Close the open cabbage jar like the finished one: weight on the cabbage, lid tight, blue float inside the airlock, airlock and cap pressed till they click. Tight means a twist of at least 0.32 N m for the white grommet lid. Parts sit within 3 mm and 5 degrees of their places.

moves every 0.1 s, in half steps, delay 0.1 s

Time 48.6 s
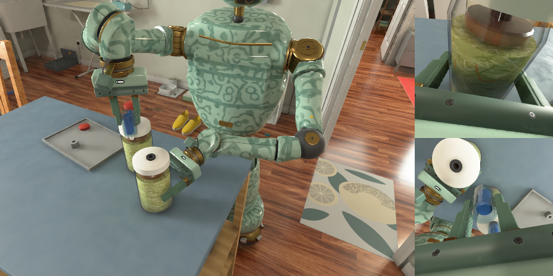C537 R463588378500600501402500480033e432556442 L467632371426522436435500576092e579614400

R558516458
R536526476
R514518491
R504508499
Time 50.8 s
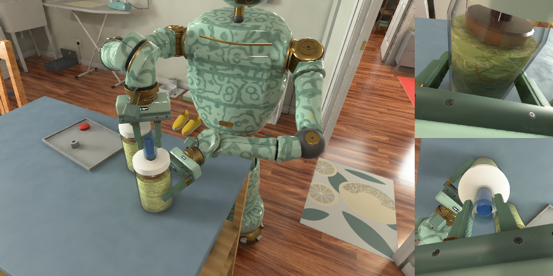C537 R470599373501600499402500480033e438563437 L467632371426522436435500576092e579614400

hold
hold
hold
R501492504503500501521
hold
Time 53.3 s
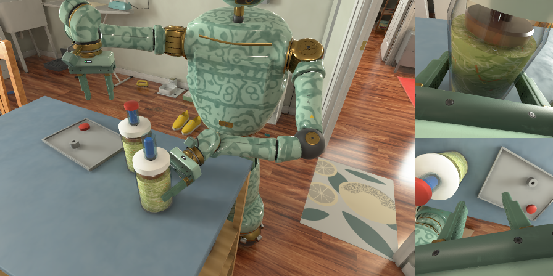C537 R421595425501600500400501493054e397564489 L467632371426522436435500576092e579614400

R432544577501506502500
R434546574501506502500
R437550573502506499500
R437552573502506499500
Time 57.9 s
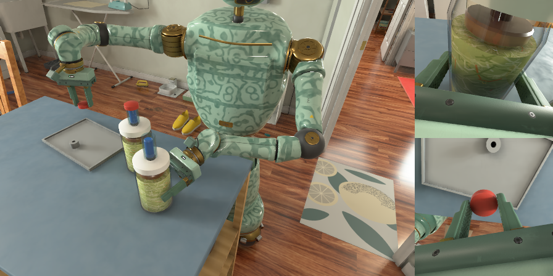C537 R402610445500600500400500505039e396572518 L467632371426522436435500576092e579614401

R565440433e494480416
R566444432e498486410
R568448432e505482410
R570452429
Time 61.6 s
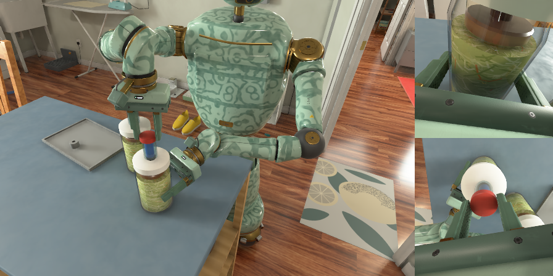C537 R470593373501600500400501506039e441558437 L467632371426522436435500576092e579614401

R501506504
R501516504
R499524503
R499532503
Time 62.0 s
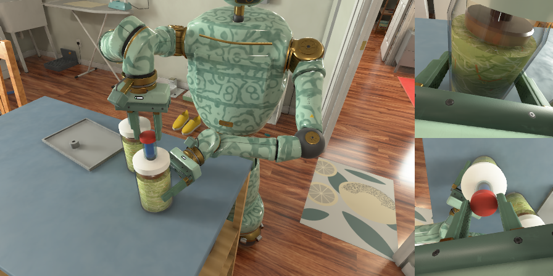C537 R470593373500600499400501506039e440558437 L467632371426522436435500576092e579614401

R499532503
R499528503503500501500
hold
R499524503
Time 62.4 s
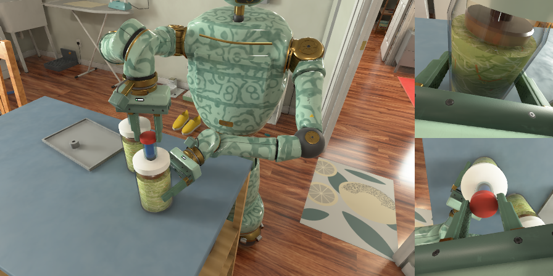C537 R470594373500600499400500506039e440559437 L467632371426522436435500576092e579614401

R499522503
R499514503
R499504503
R499498503
R499494503
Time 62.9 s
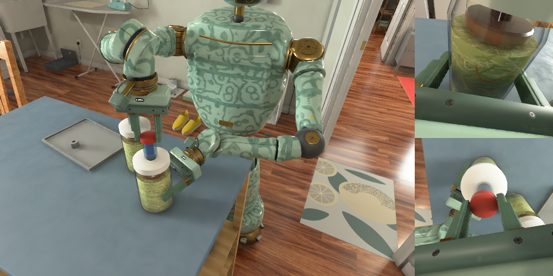C537 R470594373500600500400500506039e440559437 L467632371426522436435500576092e579614401

hold
R501494504
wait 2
R501494504500500500521
hold
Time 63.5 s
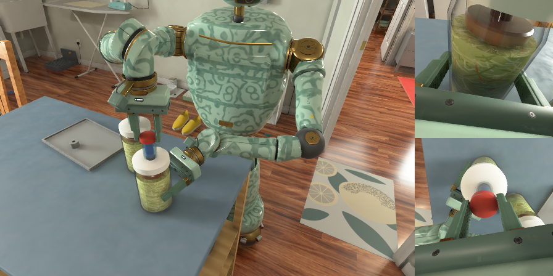C537 R470594373501600499400501506039e440559437 L467631371426522436435500576092e579614401

hold
hold
R501490502
R501472502
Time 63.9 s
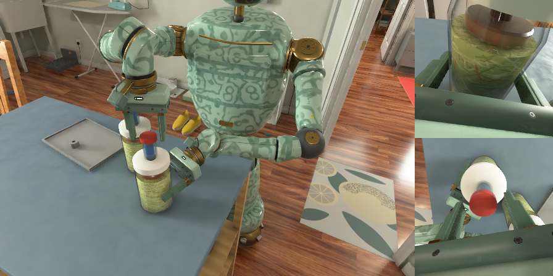C537 R470593373501600500400501506060e440558437 L467632371426522436435500576092e579614401

R504454505
R505444509
R512446524 L499494496
R526458548 L493494485
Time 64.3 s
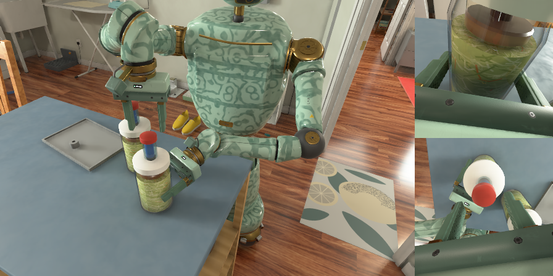C537 R470584374500600500400500506060e442551438 L467632371426522436435500576092e579614401

R537472568 L486494477
R542482579 L482494470
R543486583e469512514 L481496468
R543486583e480522504 L481496466
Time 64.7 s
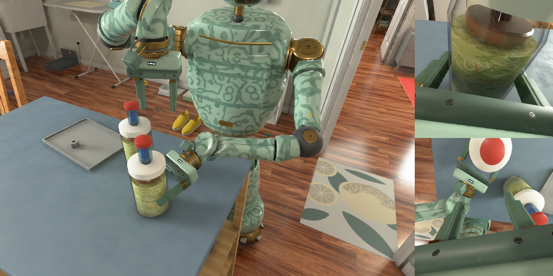C537 R478578388500600499400500506060e435551442 L463632365426522436435500576092e575612400

R537488570e489524499 L483496466
R529492552e497518497 L483494466
R519494532e503510495 L483494466
Re503502497 L481496466
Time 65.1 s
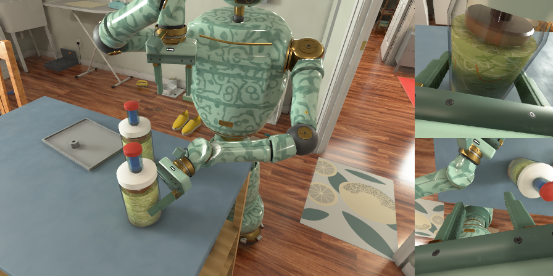C537 R484576401500600499400500506060e434554442 L459631358426522436435500576092e571609399

R504498505 L481496466
L481496466
L483494468
R501500502 L483496468
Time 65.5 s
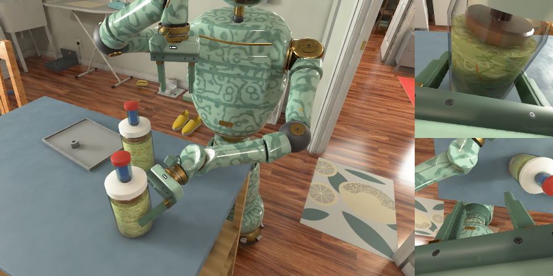C537 R485576402500600500400500506060e434554442 L454631349426522436435500576092e564606399

L486496471
L489496478
L494494487
hold
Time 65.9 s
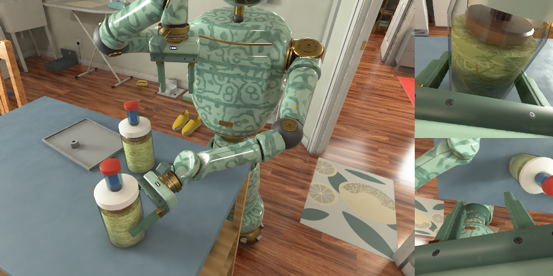C537 R485576402500600500400500506060e434554442 L451631344426522436435500576092e560605400

L500494500
hold
hold
L501494502498500501517
hold
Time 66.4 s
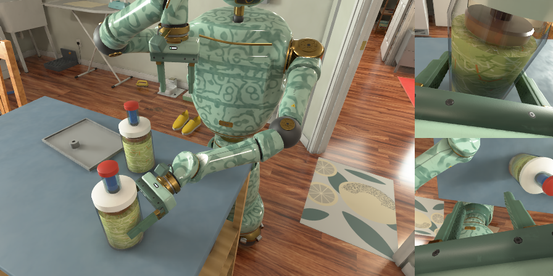C537 R485576402500600500400500506060e434554442 L451630344426521436435500576109e560604400

hold
hold
L508502506
L521500519
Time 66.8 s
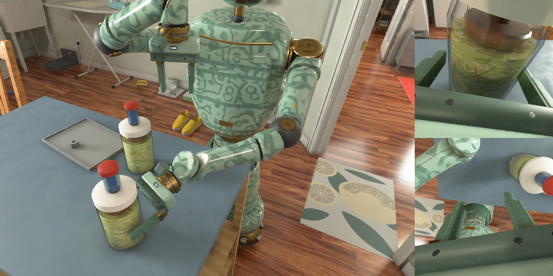C537 R485576402500600500400500506060e434554442 L452631345426521436435500576109e560605400

L535500531
L543500536
R501498502 L546498540
L547496542
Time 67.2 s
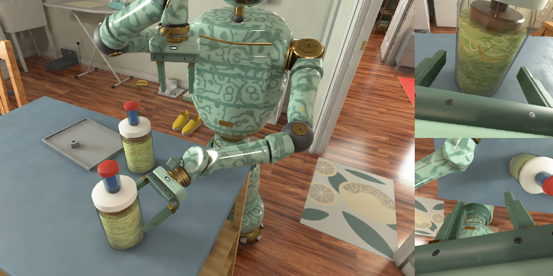C537 R485576402500600500400500506060e434554442 L461631353426521436435500576109e571608398

L550492543
L553486548
L550482545
L539486536
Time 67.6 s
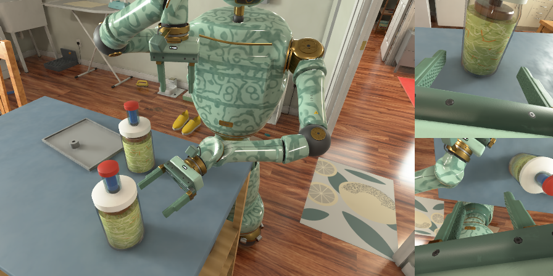C537 R485576402500600500400500506060e434554442 L471628361426521436435500576109e584610397

L524490522
hold
hold
hold
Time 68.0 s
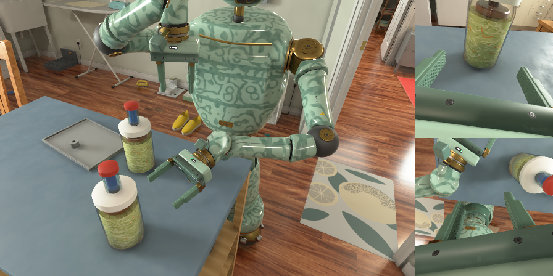C537 R485576402500600500400500506060e434554442 L474627364426521436435500576109e587610398

hold
L501498502
hold
L501498502
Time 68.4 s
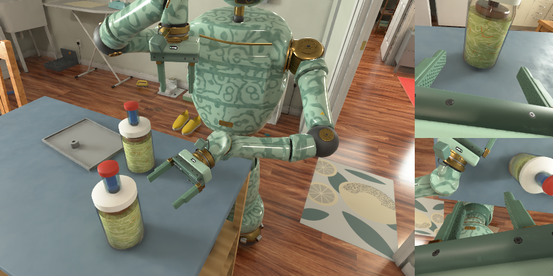C537 R485576402500600500400500506060e434554442 L474627364426521436435500576109e587610398

hold
hold
hold
hold
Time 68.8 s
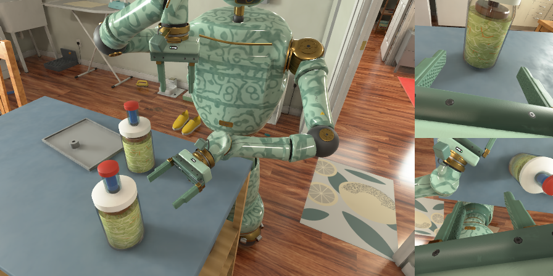C537 R485576402500600500400500506060e434554442 L474627364426521436435500576109e587610398

done
